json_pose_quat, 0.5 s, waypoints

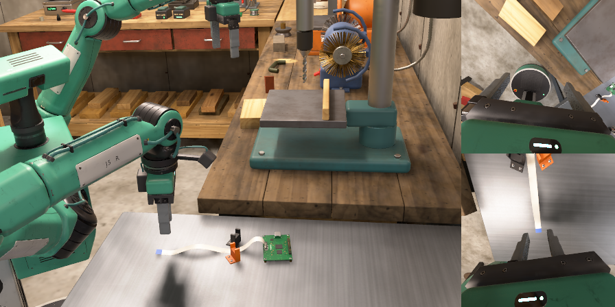R 256 -402 77, -3 2 -100, -36 -93 0, 36. L 574 -6 292, 0 0 -100, 0 -100 0, 110. Camera 45 -1264 637, 35 83 -43, 91 -41 -6
{"right": {"position": [0.256, -0.402, 0.077], "rotation": [0.006, -0.983, 0.183, 0.018], "gripper": 0.036}, "left": {"position": [0.574, -0.006, 0.292], "rotation": [0.001, -1.000, 0.000, 0.001], "gripper": 0.110}}

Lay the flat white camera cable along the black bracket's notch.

{"right": {"position": [0.242, -0.395, 0.025], "rotation": [0.006, -0.981, 0.191, 0.018]}, "left": {"rotation": [0.000, -1.000, 0.000, 0.001]}}
